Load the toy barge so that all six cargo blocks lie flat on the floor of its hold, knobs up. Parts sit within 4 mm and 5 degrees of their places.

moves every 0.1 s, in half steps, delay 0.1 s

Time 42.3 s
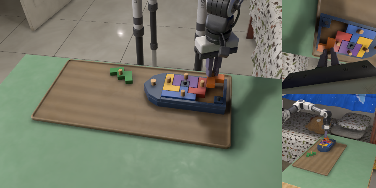C544 R546650420500600500403500476012e594587497

R500502500
R500504500
R500508500
R500510500
R500510500
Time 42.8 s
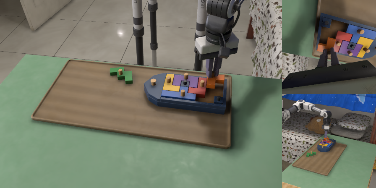C544 R546651420500600500403500476012e594588497

R500512500
R500512500
R500512500
R500510500
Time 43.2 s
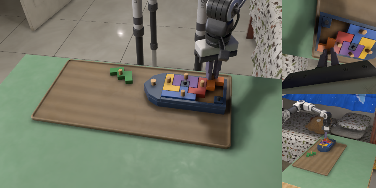C544 R546654420500600500403500476012e594589497

R500510500
R500510500
hold
hold
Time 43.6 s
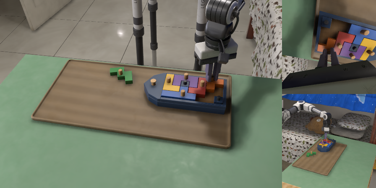C544 R546655420500600500403500476012e594590497

R500502500500500500514
hold
hold
hold
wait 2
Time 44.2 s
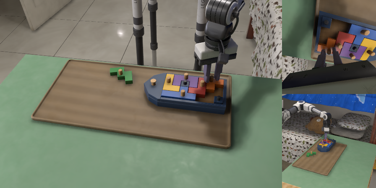C544 R546656420500600500403500476026e594590496

hold
R500494500
R500488500
R497476501
R492470504
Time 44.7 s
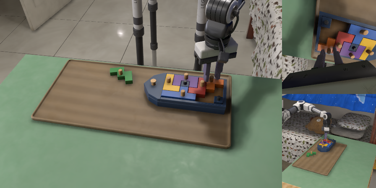C544 R546653420500600500403500476026e594589497

R475472506500502500500
R454480512502504501504e491494484
R426490519502506501500
R404496527500506500500
